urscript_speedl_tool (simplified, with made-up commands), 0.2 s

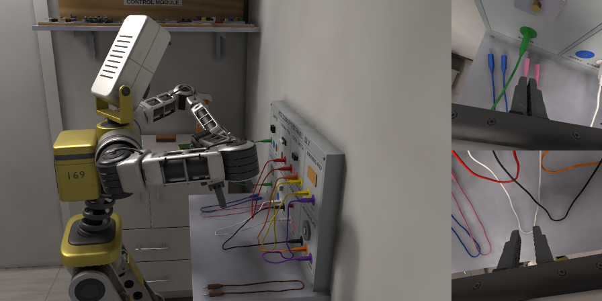R -5 562 1142, 27 96 6, 11 3 -99, 20. L 98 597 1350, 53 84 9, 22 -3 -98, 3. Base. Camera 685, 0 32 95, 100 -1 0

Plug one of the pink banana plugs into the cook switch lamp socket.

right: speedl(in_tool([0.038, -0.007, 0.012, -0.12, 0.18, -0.04]), a=5)
right: rq_move(208)
left: speedl(in_tool([0.030, 0.013, 0.153, 0.21, 0.15, -0.15]), a=5)
left: rq_move(209)
set_base([0.000, 0.000, 0.00])
